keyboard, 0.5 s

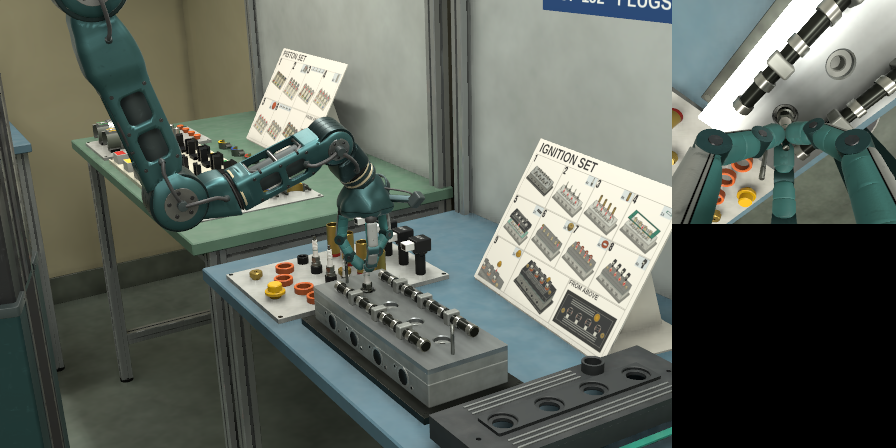R 20 598 1524, -1 100 0, -75 -1 -66, 5, tips 0 -8 150, 9 5 150, -11 7 151. Base. Camera 715, -2 33 95, 100 6 0

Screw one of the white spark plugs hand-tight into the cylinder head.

> d1 f1 s1 e2 x5
